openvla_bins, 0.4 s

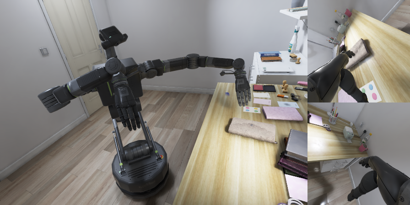R -82 66 661, 15 87 47, 31 41 -86, 96, tips 15 -12 123, 21 106 124, 4 106 125, -13 107 122, -28 104 102. L 555 -16 1000, 37 85 36, 41 -50 76, 96, tips 15 36 106, 21 -130 107, 4 -131 108, -13 -131 105, -30 -124 85. Camera 634, -15 -87 -47

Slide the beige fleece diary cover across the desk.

128 127 128 128 128 128 255 128 128 128 128 128 128 128 128 128 128 128 128 128 128 128 115 155 124 128 130 138 255 128 128 128 128 128 128 128 128 128 128 128 128 128 128 128
